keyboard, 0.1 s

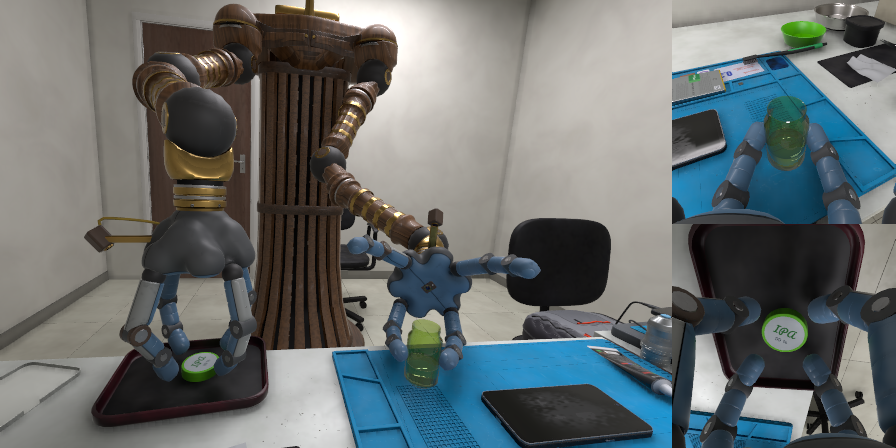R -160 239 364, 2 100 -9, 52 7 85, 63, tips 0 -42 179, 42 0 179, 0 41 179, -42 0 178. L 129 201 370, -26 17 -95, -71 -70 7, 158, tips 0 141 158, 139 0 161, 0 -36 188, -40 2 187. Camera 271, 1 18 98, 100 -6 0

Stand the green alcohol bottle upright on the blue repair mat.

L> x15
